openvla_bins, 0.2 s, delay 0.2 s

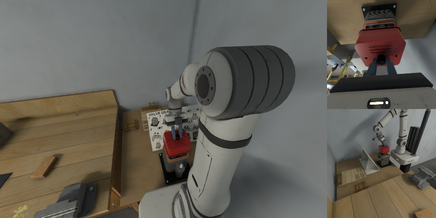R 74 143 580, 11 97 22, 97 -15 21, 26. Base. Camera 785, 0 -77 -64

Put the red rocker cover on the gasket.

128 140 137 128 128 128 1 128 128 128
